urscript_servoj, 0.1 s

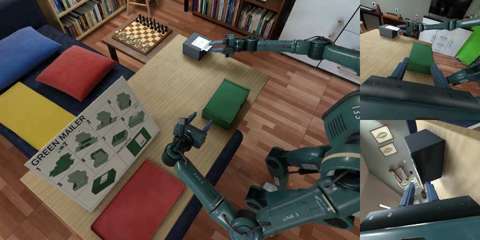R joints 57 37 -68 51 -3 17 -15, 737 -267 901, 87 47 -17, -20 2 -98, 28. L joints 42 46 -34 77 -51 77 -78, 516 190 976, 4 -97 -25, -100 -5 0, 58. Torso joints 379. Base. Camera 322 618 1704, 30 -44 -85, -82 -57 0
servoj([1.0018, 0.6522, -1.1930, 0.8902, -0.0558, 0.3006, -0.2532]) # right
rq_move(190) # right
servoj([0.7365, 0.8021, -0.6001, 1.3525, -0.8985, 1.3420, -1.3603]) # left
rq_move(120) # left
set_torso([0.379])
set_base([0.000, 0.000, 0.0000])

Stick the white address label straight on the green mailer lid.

rq_move(255) # right
set_base([0.000, 0.000, 0.0001])
